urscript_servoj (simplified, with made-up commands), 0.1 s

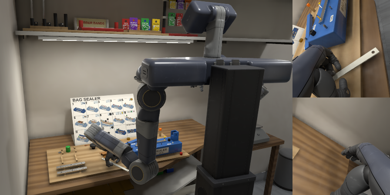R joints 47 82 -54 96 59 -97 35, 542 -241 362, 0 0 -100, 100 0 0, 96, tips 15 -12 123, 21 106 124, 4 106 125, -13 107 122, -28 104 102. L joints 75 6 -38 96 42 -99 -85, 364 298 15, 0 0 -100, -56 83 0, 11, tips 17 -28 106, 17 -66 108, 6 -43 74, -10 -41 66, -21 -39 59. Torso joints 647. Base. Camera -736 491 657, 92 -30 -25, -30 -95 3
right: servoj([0.8282, 1.4247, -0.9498, 1.6815, 1.0334, -1.6922, 0.6064])
right: rq_move(0)
right: set_thumb([0.015, -0.012, 0.123])
right: set_index([0.021, 0.106, 0.124])
right: set_middle([0.004, 0.106, 0.125])
right: set_ring([-0.013, 0.107, 0.122])
right: set_little([-0.028, 0.104, 0.102])
left: servoj([1.3011, 0.1108, -0.6639, 1.6693, 0.7281, -1.7326, -1.4840])
left: rq_move(226)
left: set_thumb([0.017, -0.028, 0.106])
left: set_index([0.017, -0.066, 0.108])
left: set_middle([0.006, -0.043, 0.074])
left: set_ring([-0.010, -0.041, 0.066])
left: set_little([-0.021, -0.039, 0.059])
set_torso([0.647])
set_base([0.000, 0.000, 0.0000])

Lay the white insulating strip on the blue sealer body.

left: servoj([1.3037, 0.1135, -0.6611, 1.6684, 0.7296, -1.7370, -1.4875])
left: rq_move(225)
set_base([0.000, 0.000, 0.0001])
